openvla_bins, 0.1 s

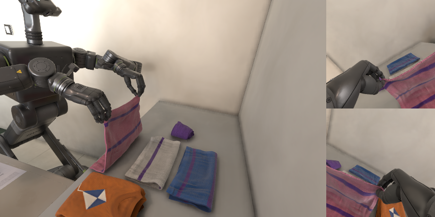R -200 26 601, 34 82 46, 91 -17 -38, 0, tips 17 43 123, 22 58 126, 4 57 125, -13 51 122, -28 53 109. L -122 -66 828, 23 97 11, -91 17 38, 0, tips 16 -46 122, 22 -60 126, 4 -51 123, -13 -51 122, -28 -53 109. Base. Camera 1304, 9 -91 -40

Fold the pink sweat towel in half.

130 130 128 127 128 127 0 128 128 128 128 128 128 128 128 128 128 128 128 128 128 128 131 130 128 128 128 127 0 128 128 128 128 128 128 128 128 128 128 128 128 128 128 128 128 128 128
